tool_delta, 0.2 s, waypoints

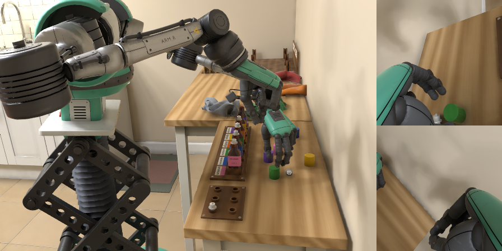R 135 272 735, 0 100 0, 100 0 10, 0, tips 15 38 123, 18 49 125, 6 44 68, -10 41 61, -21 40 55. L 209 463 925, 0 100 0, -35 0 94, 41, tips 15 -19 125, 24 -74 126, 7 -75 125, -10 -40 66, -21 -39 60. Camera 524, -2 35 93, 100 7 0

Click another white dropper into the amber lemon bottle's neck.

R500500500500500500501t500504499i500500499m501500501r500499501l500500500 L499501516500500500499t500501500i500500500m500501500l500500500
